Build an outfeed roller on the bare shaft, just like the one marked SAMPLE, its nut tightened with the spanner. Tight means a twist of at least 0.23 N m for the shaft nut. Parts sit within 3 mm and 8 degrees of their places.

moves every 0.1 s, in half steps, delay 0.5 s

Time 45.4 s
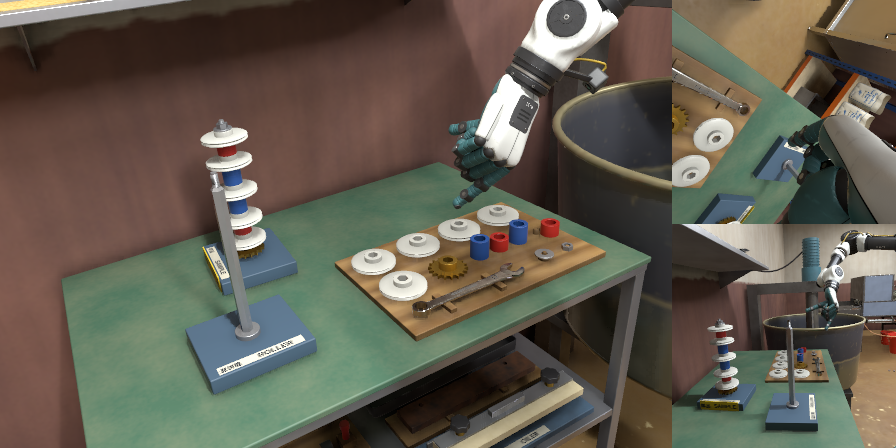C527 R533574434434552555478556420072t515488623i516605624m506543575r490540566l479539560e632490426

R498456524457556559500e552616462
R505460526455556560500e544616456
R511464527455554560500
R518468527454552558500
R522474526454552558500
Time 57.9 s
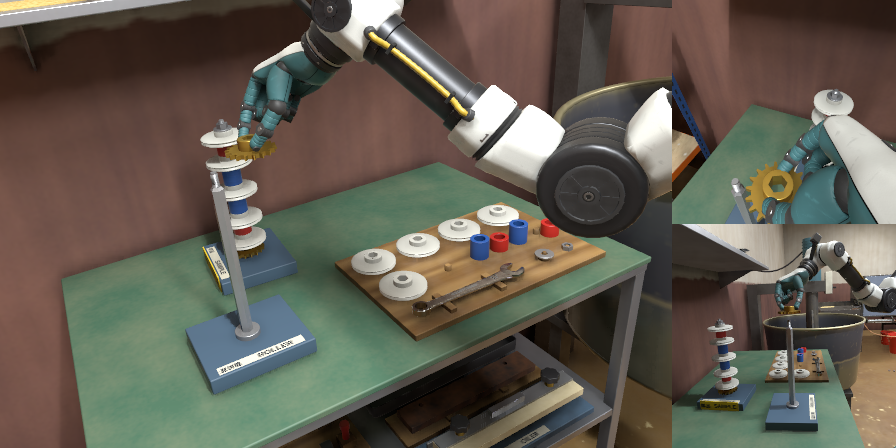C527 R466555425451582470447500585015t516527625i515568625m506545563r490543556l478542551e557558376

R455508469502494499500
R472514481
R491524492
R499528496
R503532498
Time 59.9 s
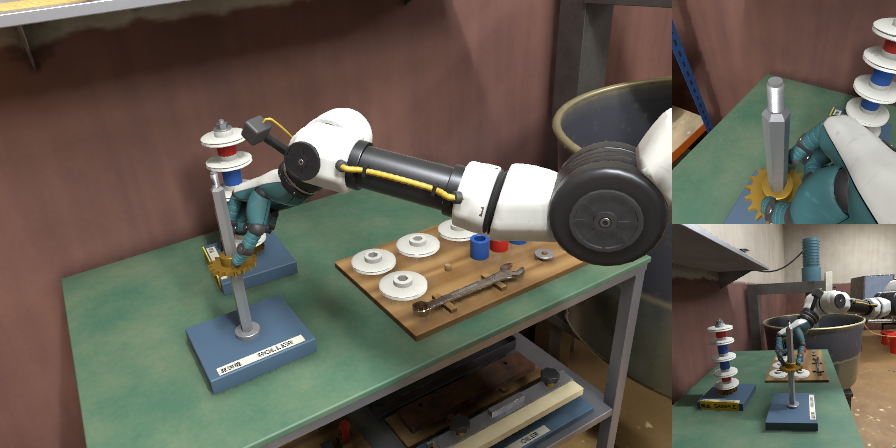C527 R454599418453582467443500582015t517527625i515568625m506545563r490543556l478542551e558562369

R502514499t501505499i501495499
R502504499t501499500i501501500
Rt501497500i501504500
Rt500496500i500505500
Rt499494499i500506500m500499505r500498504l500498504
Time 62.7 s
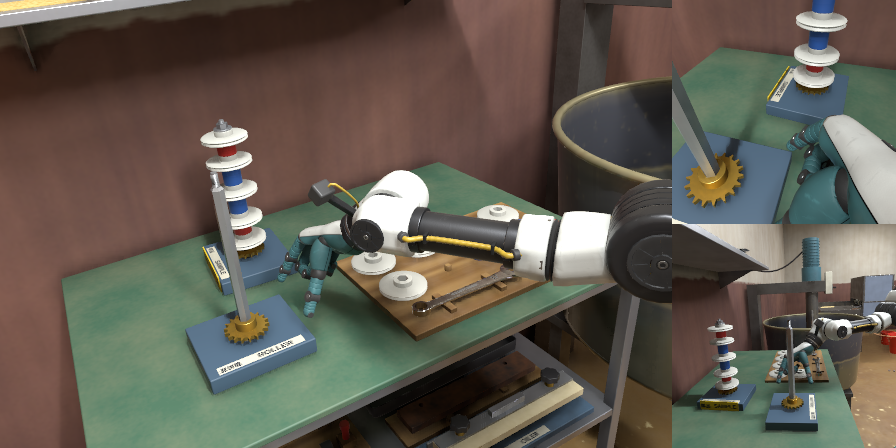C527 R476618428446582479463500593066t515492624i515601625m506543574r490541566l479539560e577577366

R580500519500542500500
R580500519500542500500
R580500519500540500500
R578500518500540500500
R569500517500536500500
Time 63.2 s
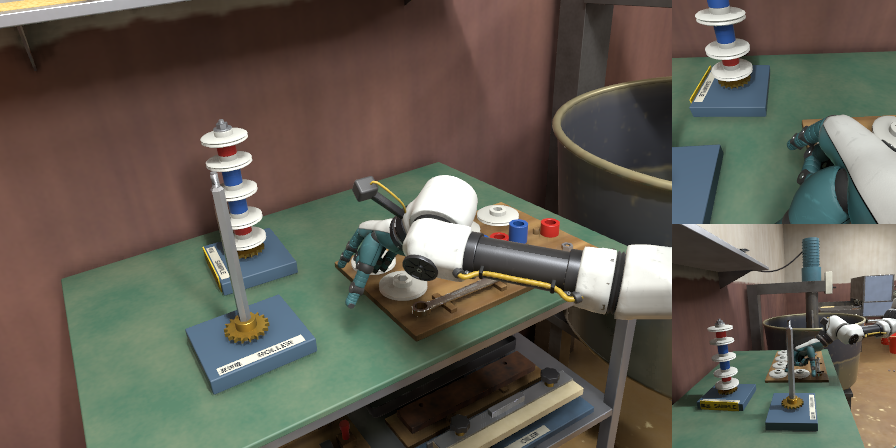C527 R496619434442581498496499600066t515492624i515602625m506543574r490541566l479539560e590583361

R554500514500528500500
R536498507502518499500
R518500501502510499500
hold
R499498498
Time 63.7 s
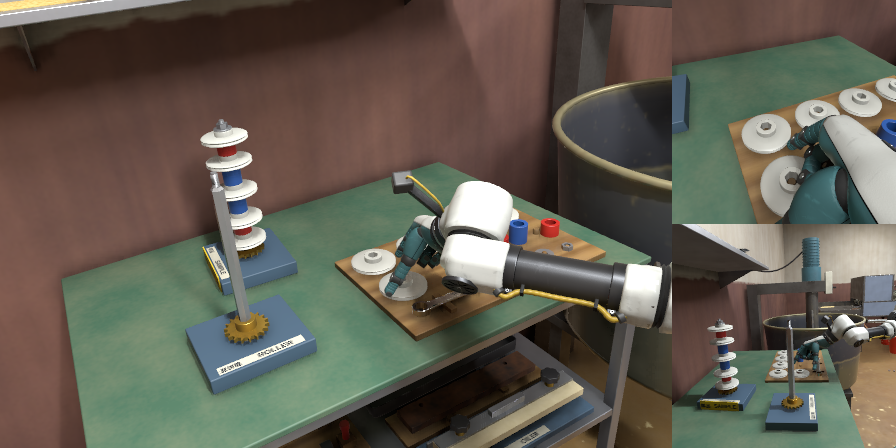C527 R515619440444581517530500596066t515492624i515602625m506543574r490541566l479539560e599586359

hold
hold
hold
hold
R499498498
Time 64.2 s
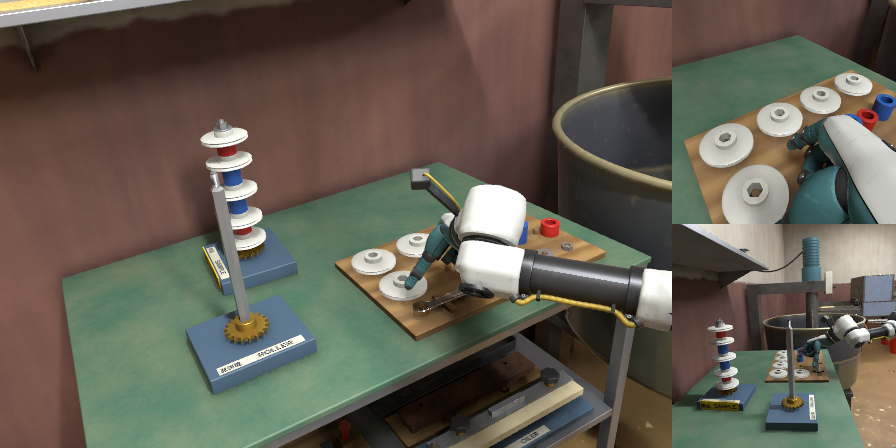C527 R522620441447581524541499591066t515492624i515602625m506543574r490541566l479539560e601586359

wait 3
R494508502
R488520504
R481532508
R478536507
R478534507
R482530506
R486518505
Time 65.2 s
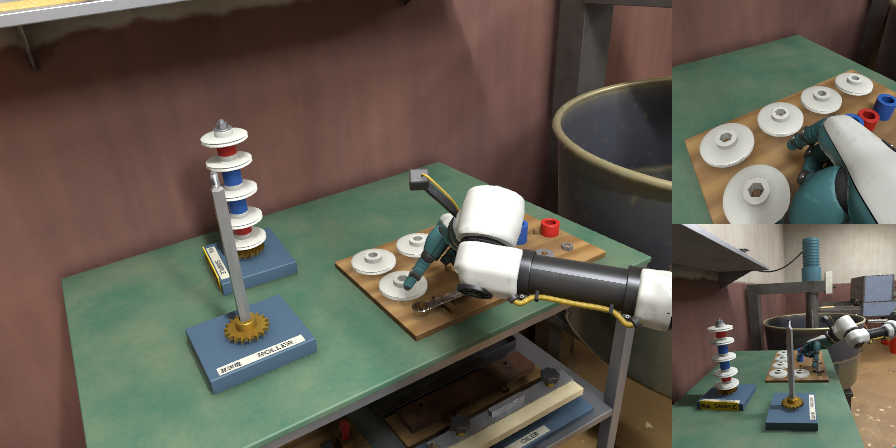C527 R521620442447581524540499591066t515492624i515602625m506543574r490541566l479539560e601586359

R491510502
Rt500501500
R499502498
R499502498500500500500
hold
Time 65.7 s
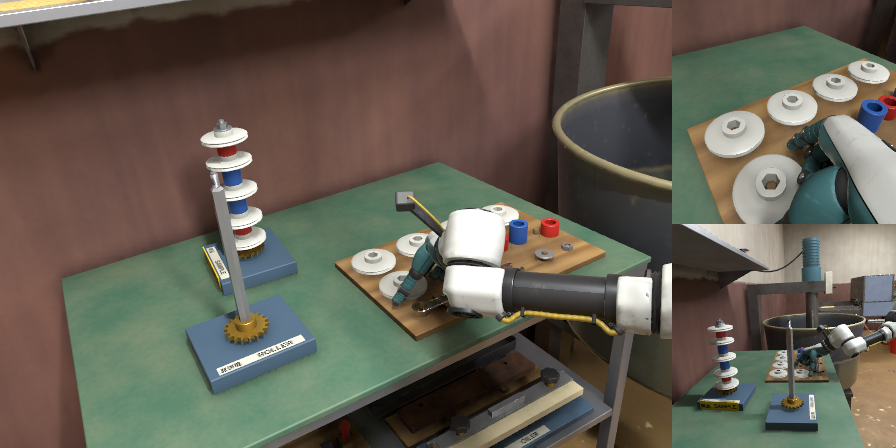C527 R516629444447581524540499591066t515492624i515602625m506543574r490541566l479539560e595584361

Rt500502501
R499500498t500503501
R499496498
R499494498t500513501i500487501
Rt500513500
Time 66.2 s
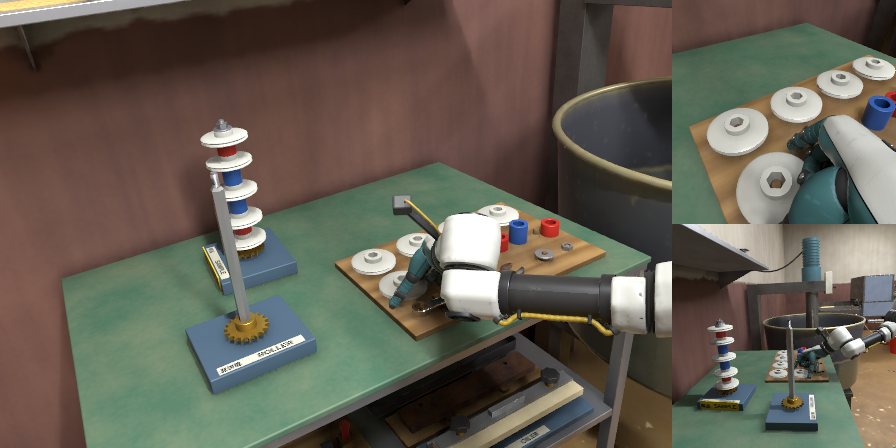C527 R515630445446581523540500592067t515491624i515602625m506543574r490541566l479539560e594584362

Ri500489500
R500498497t499505499i500503499
Rt499503501i500496501m500500499r500500499l500500499
Rt500510502i501489501m500500497r500500497l501500497
Rt500514502i501481501
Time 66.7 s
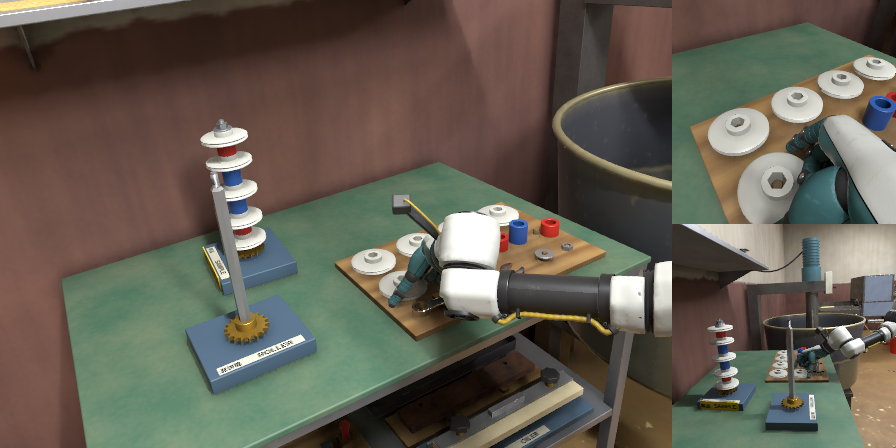C527 R515629445446581524540500592053t516500625i515592626m506543574r490541566l479539560e594584362

Rt500515501m500500497r500500497l501501497
Rt500516500m500500497r500500497l501501497
Rt500517500m500500497
Rm500500497r500500497l500500498
Rm500500497r500500497l500500498
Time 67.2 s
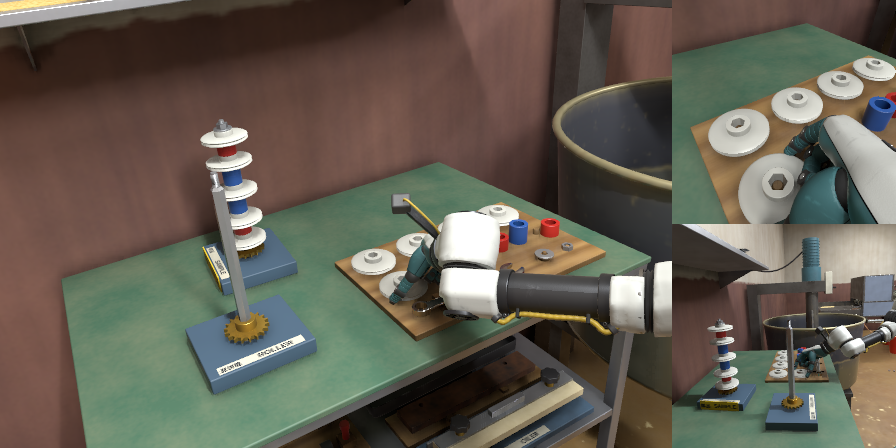C527 R515629445446581524540500592051t516502625i515591626m506544572r490541564l479539557e594584362

hold
Rm500500497r500501497l500501498
hold
R499496498
R499480498m500501498r499501499l500501499
R498462497
R491442495501496502500
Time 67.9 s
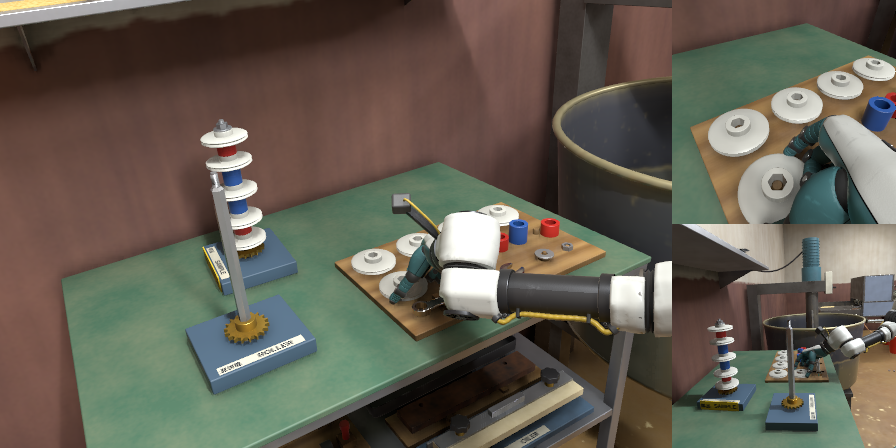C527 R515629445446581524540500592050t516502625i515590626m506544565r491541558l479540552e594584362

R480430488500488500500r500501499
R464418483500480500500
R450406478502474499500
R443400476502470499500
R440398475500468500500
R440398475500468500500
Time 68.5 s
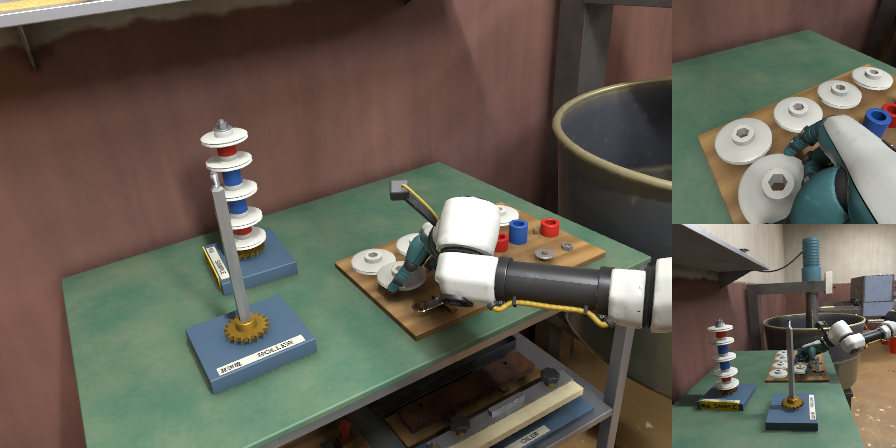C527 R513621444446581522537500593051t515502625i515590626m506545563r490542557l478541551e594584361

R439398474500466500500
R441398473500466500500
R441398473500468500500
R441398473500468500500
R438398472500468500500
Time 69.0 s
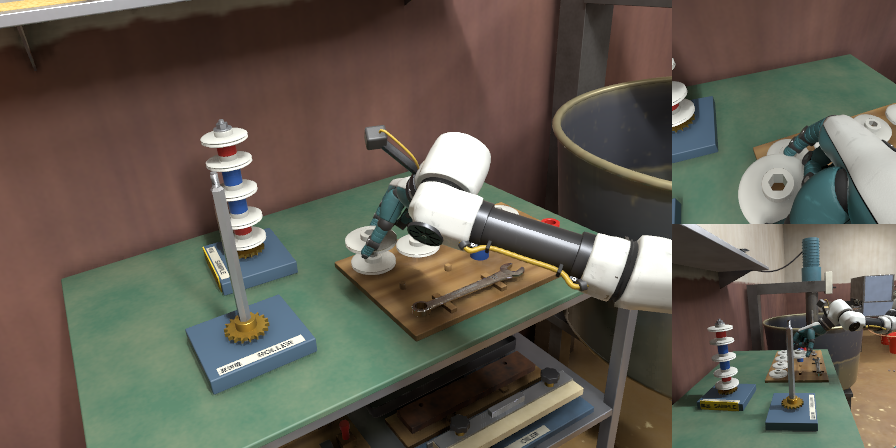C527 R500599438442581509514500599050t515502625i515590626m506545563r490543556l478541551e586582362

R438404472500466500500
R432408471500464500500
R430422468500460500500
R426438466498460501500
R426456466498460501500
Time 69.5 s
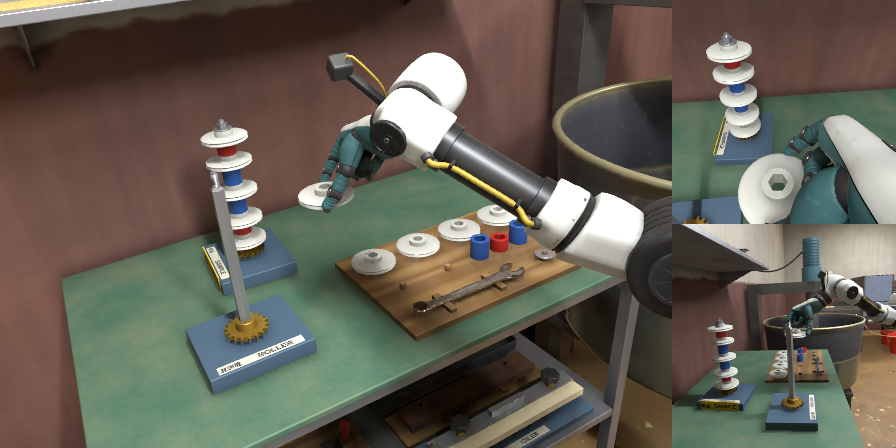C527 R485575432442581493487500599050t515502625i515590626m506545563r490543556l478541551e572574366

R426470466500460500500
R431486470501462502500
R437496471501466502500
R453502478498476501500
R468502485500484500500t502516500
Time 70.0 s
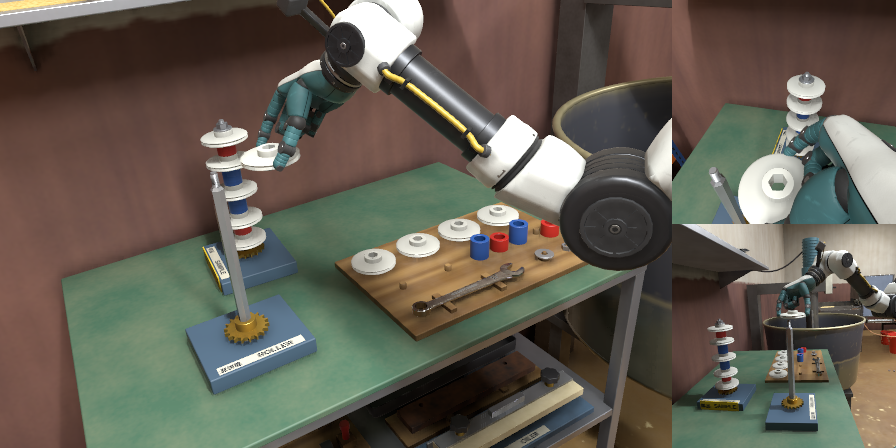C527 R468559424448581474457500590050t515502625i515590626m506545563r490543556l478541551e558561371

R485502491500492500500
hold
hold
hold
hold
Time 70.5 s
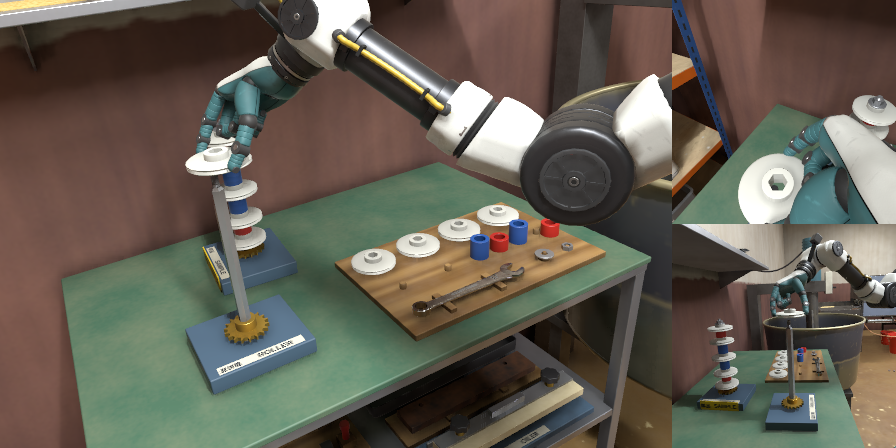C527 R454558418456581462436501576050t515502625i515590626m506545563r490543556l478541551e551552374

R498508501
R498520504500498500500
R500532503
R503532500
R502534496
R502534496
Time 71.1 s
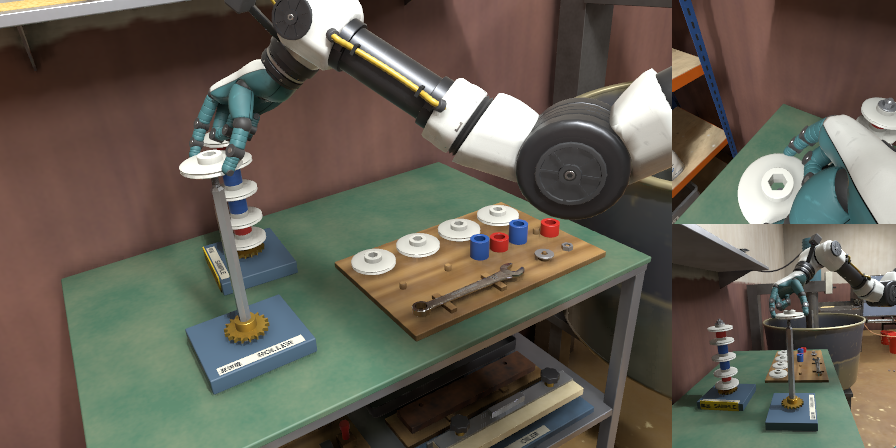C527 R454559418456581462434500576050t516502625i515590626m506545563r490543556l478541551e551552374

R500540497
R500550497t499516500i501484500
R500570497
R500592497
R502610499
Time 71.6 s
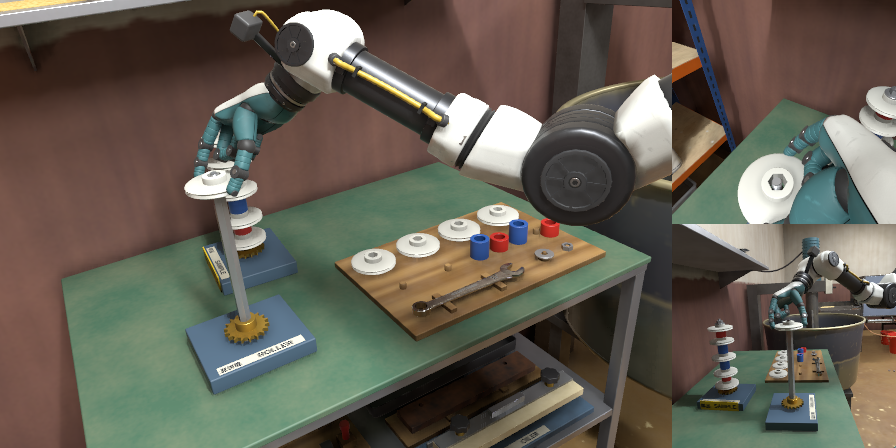C527 R454567419457581461434500575051t517502625i515590626m506545563r490543556l478541551e553554374

R502612499
R503616498
R502614499
R502600499
R502582499503500500500
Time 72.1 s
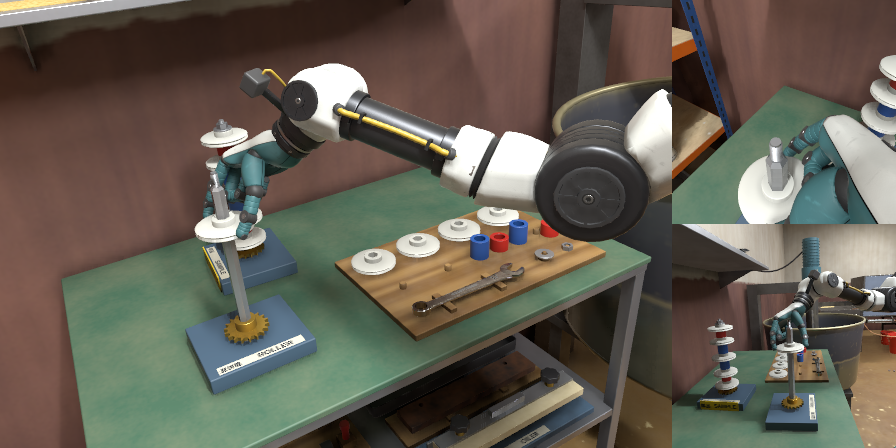C527 R453584419457581461434501575051t515502625i515590626m506545563r490543556l478541551e555557373

R502560499
R502540499t501513501i500489500
R502518499t500504500i500496500
Rt500499500i500501500
Rt499497500i500503500
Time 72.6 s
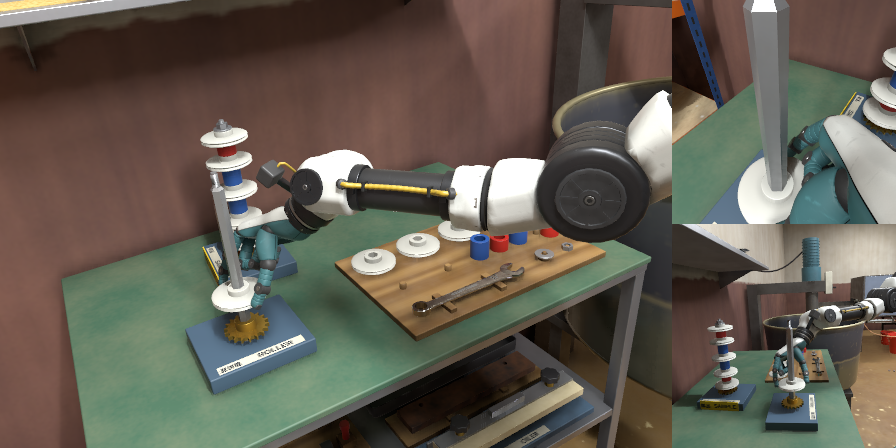C527 R453611419457581461433501575051t515501625i515589626m506545563r490543556l478541551e556558373

Rt499496500i500505500
hold
R502496496i500503500m500499503r500499502l500499501
Rt500499500i500503500m500500506r500499504l501497503
Rt500499500i500503500m500500506l500498505
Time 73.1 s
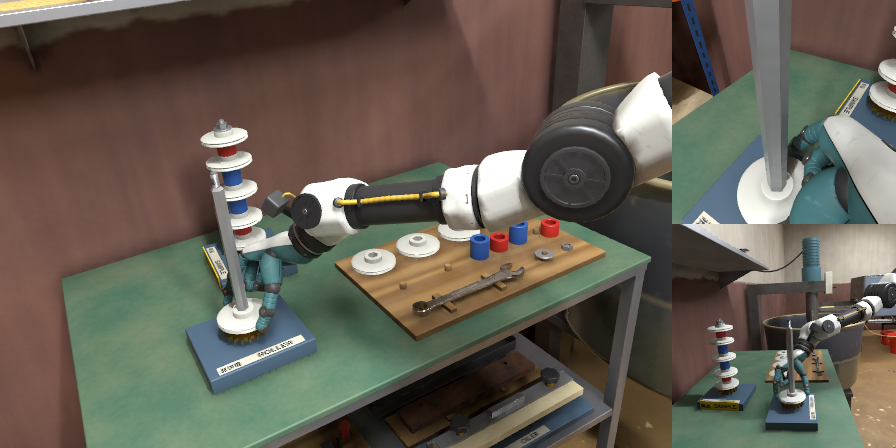C527 R453619419457581462433500575054t516499625i515591626m506545563r490543556l478541551e553553375

Rm500500506r500499506l500499503
Rm500499505l500500502
Rm500499504r500499505l501500502
Rm500500503r500500502
Rr500500502
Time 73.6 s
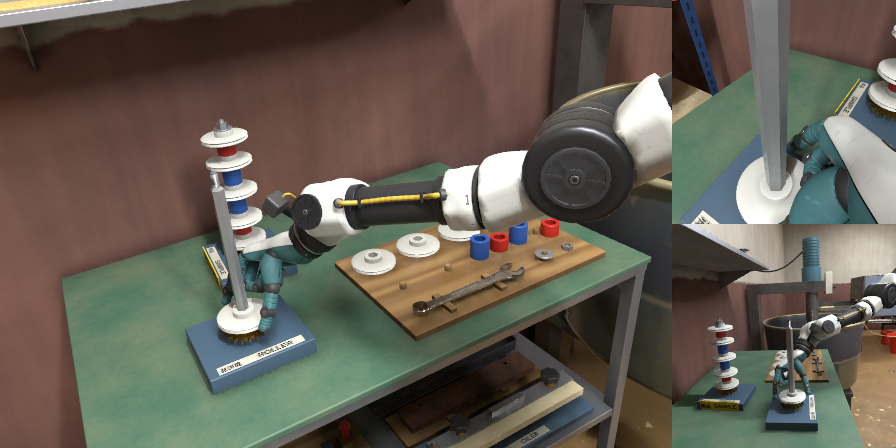C527 R454619419457582462434500575060t515496624i515597626m506544567r490542559l479539553e553553375

Ri500501500l500500502
hold
R502494496l500500502
R504494495
hold
hold
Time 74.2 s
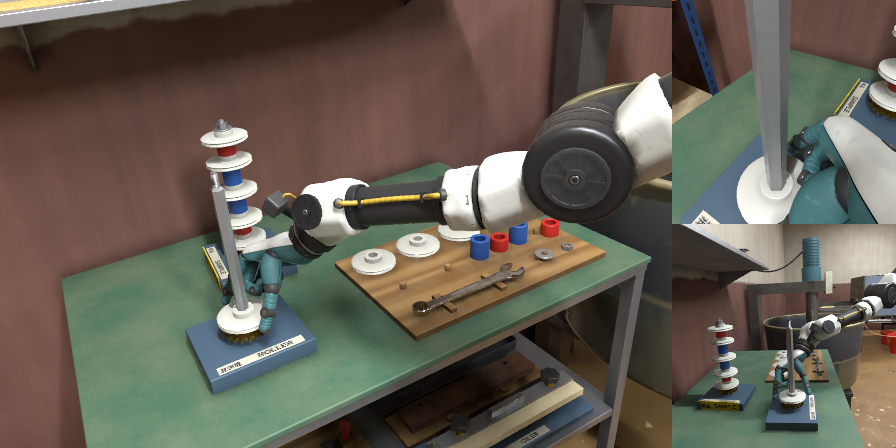C527 R453619419457582462433500575061t515495624i515598626m506544574r490541565l479539557e553553375

hold
R512486509
R526476520
R541468534
R552464538500502500500t500506500i500497500
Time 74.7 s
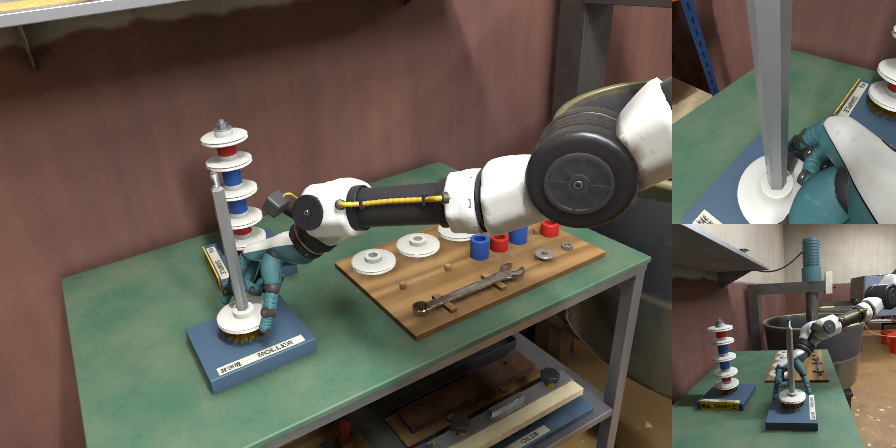C527 R454619419457582462434500575062t515495624i515599626m506544574r490541566l479539559e554555375

R567460544498508501500t500512500i500491500
R584464546498516501500i500491500
R599472542498528501500t500510499i500491499
R604480536498536501500t500511500i500491500
R604486530498540501500t500510500i500490500
R604488530500540503500t500504500i500495500
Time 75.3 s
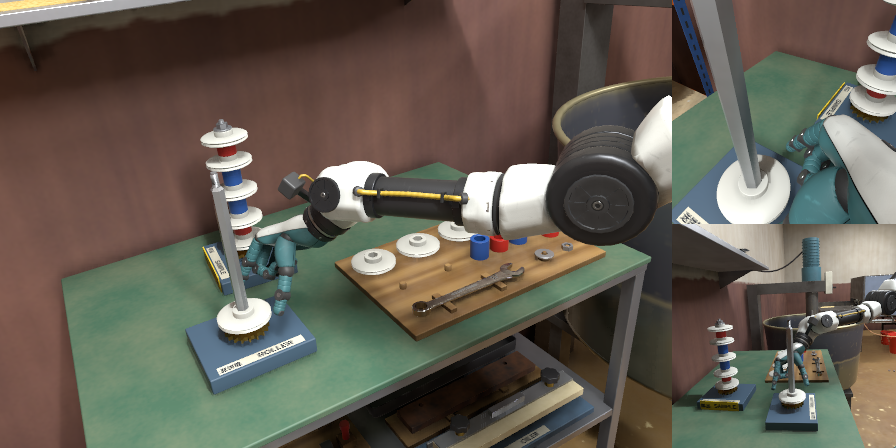C527 R462613425456582462434500575057t515498625i515597626m506544574r490541566l479539559e564564376

R604488530500540503500t500502500i500496500
R603488532500540503500t500499500
R603490532498540501500t501506499i501492499m500500499r500500499l500500499
R602492530498540501500t500501500i500497500m499500500r500499500l501500500
R603494532501542502500t501509499i501491499m500500498r500500499l500500499
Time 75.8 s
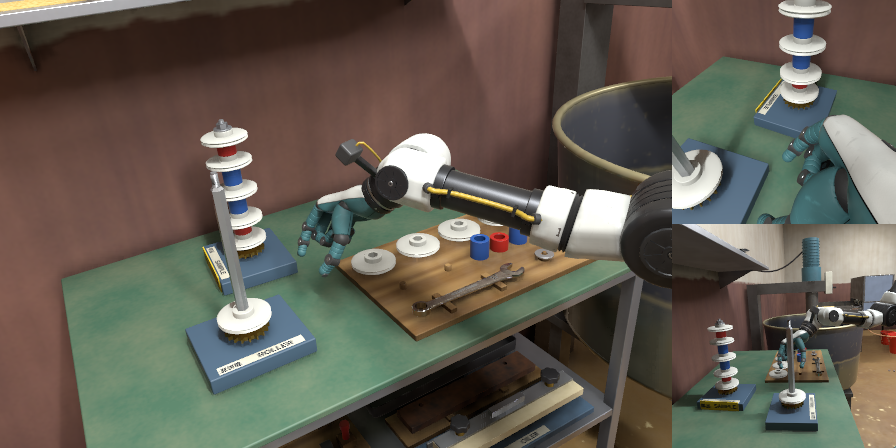C527 R485608436447581474456500590033t515515624i515581626m506544574r490541566l479539559e586578374

R602496530501542502500t500498500i500502500m500500501r500500501l500500501
R602500530501540502500t500498500
R602502530500540503500
R601506533500540503500
R600508531501540502500
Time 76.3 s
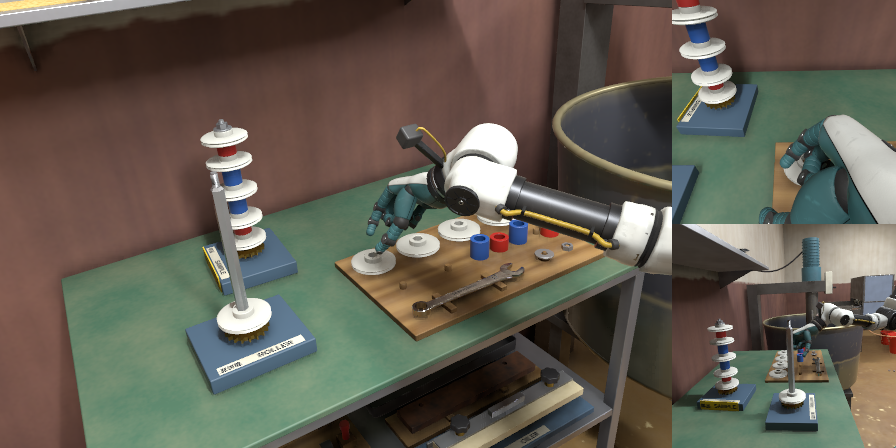C527 R507606443440580490484500599026t515518624i515575625m506544574r490540566l479539559e603582374

R600510531501540502500
R600512531501542502500
R597514531501542502500
R597516531501542502500
R600520531500542500500
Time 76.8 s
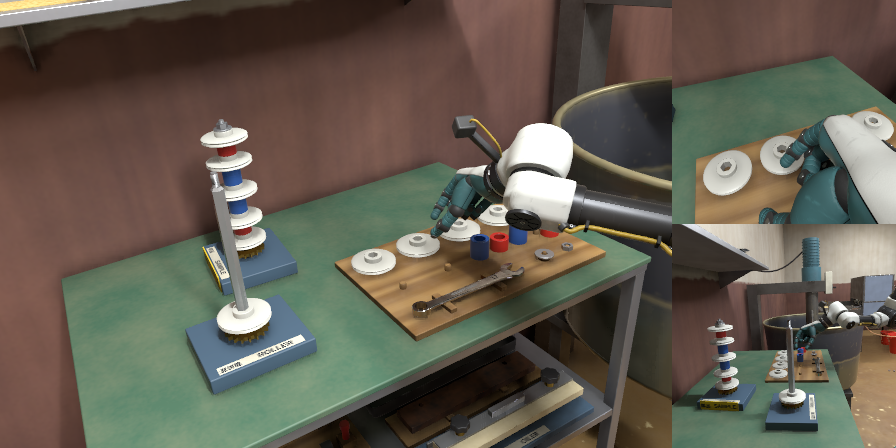C527 R532606452439578511518500598028t515517624i515577625m506544575r490540566l479539560e622582375

R600520531501542502500
R599520532501540502500
R599520532503540500500
R592518530502538499500
R584518526500536500500
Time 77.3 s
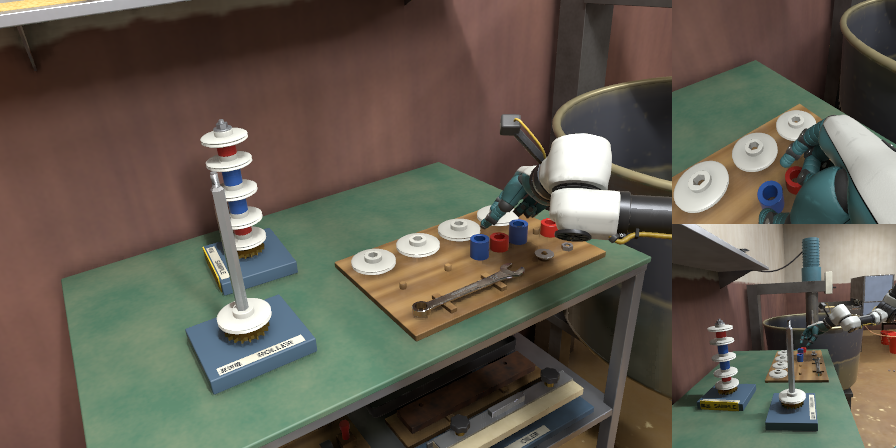C527 R559610461446577534553500585029t515517624i515577625m506544575r490540566l479539560e640576380

R563512522500528500500
R542508515502520499500
R521502507
R507498502500504500500
hold
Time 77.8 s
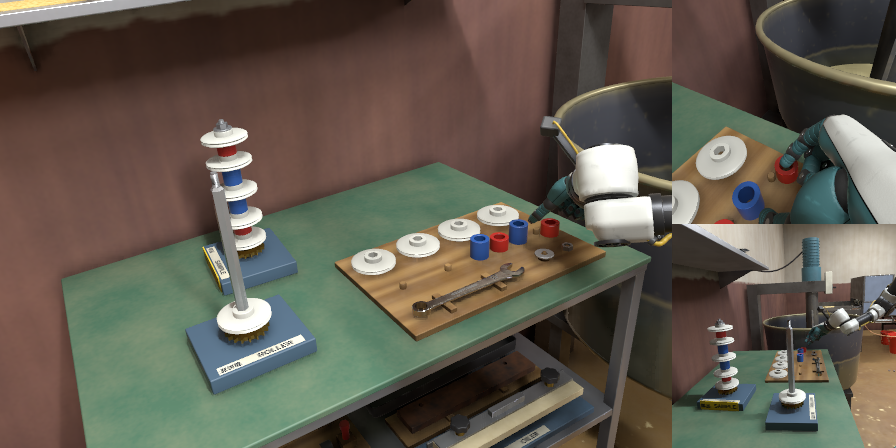C527 R583616470459576550577500563029t515517624i515577625m506544575r490540566l479539560e649570385

hold
hold
hold
hold
R494500499
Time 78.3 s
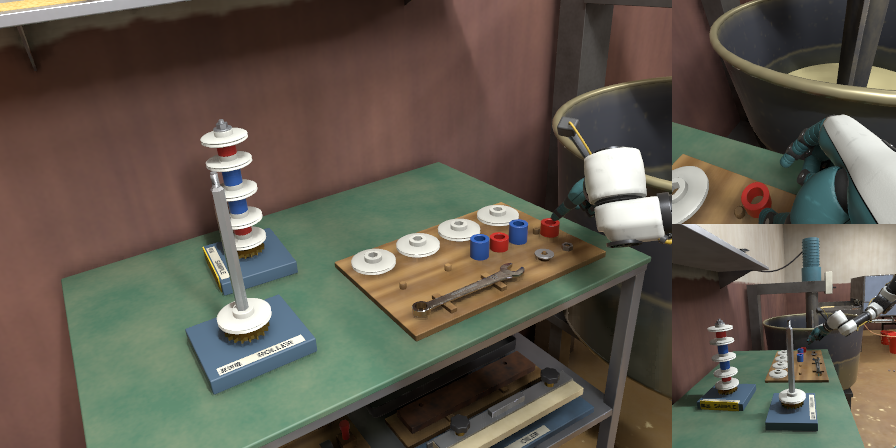C527 R591618473465576555584500554029t515517624i515577625m506544575r490540566l479539560e650568386

hold
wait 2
R492508506
R488522514
R483534521
R481536525
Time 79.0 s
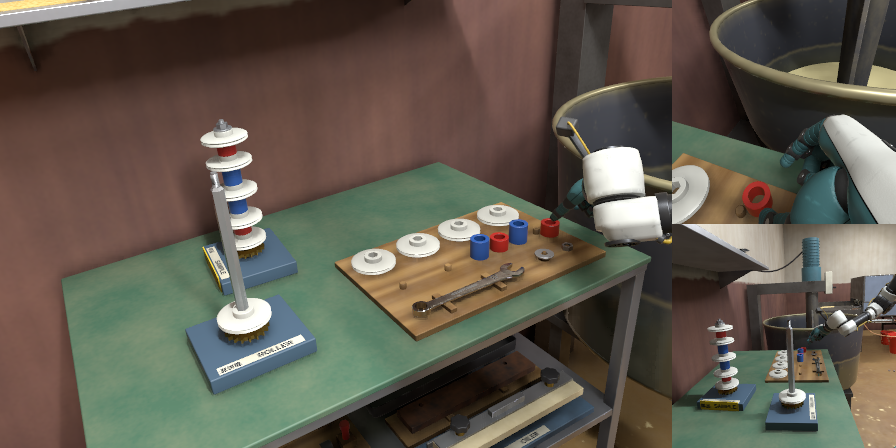C527 R591618473465576555584500554029t515517624i515577625m506544575r490540566l479539560e649569386

R482532522
R485526517
R491514507
hold
hold
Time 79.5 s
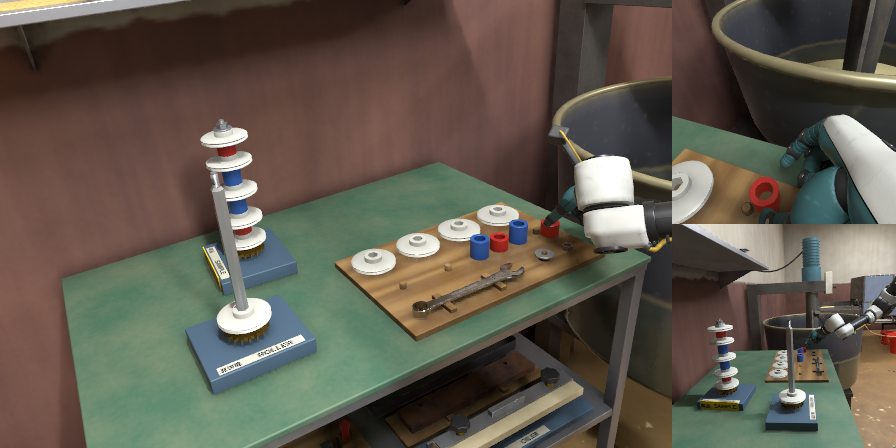C527 R588624477465576555584500554029t515517624i515577625m506544575r490540566l479539560e642573385

Rt500506500i500495500
Rt500512500i500489500
Ri500489500
hold
Rt500503499i500496499m500500499r500500499l500500499
Rt501509497i501490497m500500497r500500497l501500497
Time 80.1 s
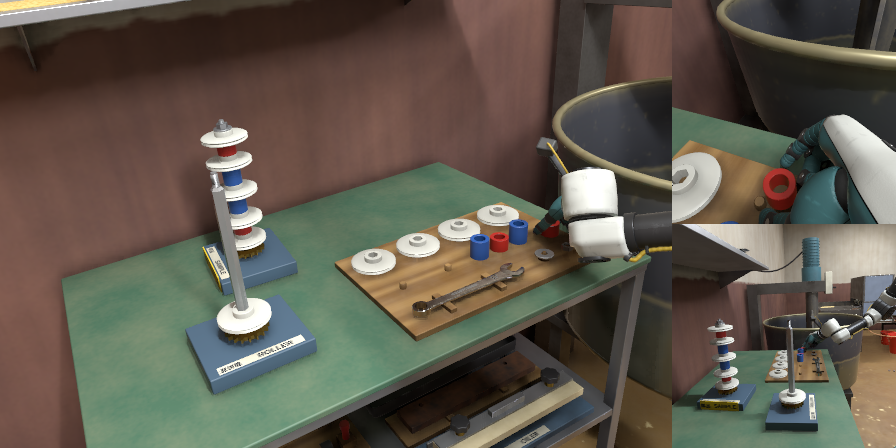C527 R586628479465576555584500554029t515517624i515577625m506544575r490540566l479539560e637575384

Rt501515496i502484495
Ri502485496m500500497r500500497
Rt501517496i502484496m500500497r500500497l501500497
Rm500500497r500500497
R499498498m500500497r500500497
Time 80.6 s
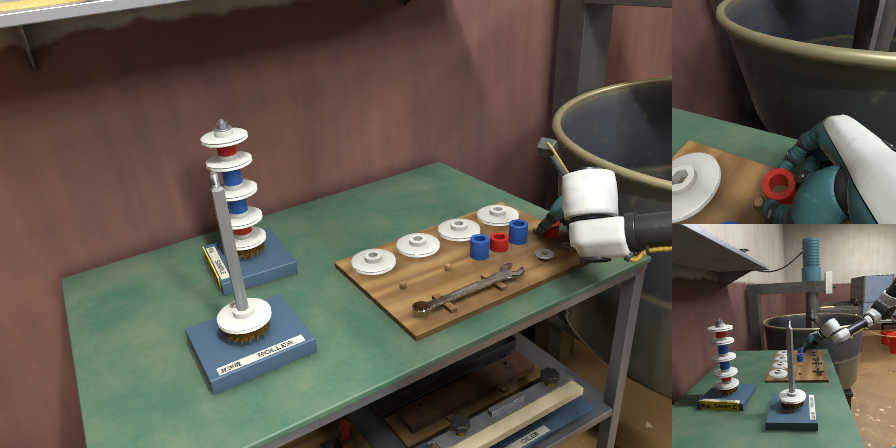C527 R586628479465576555584500554016t515525624i515568625m506544574r490540565l479539559e637575384

Rm500500497r500500497l500500498
hold
Rm500500497r500501497l500501498
hold
Rm500500497l500501499
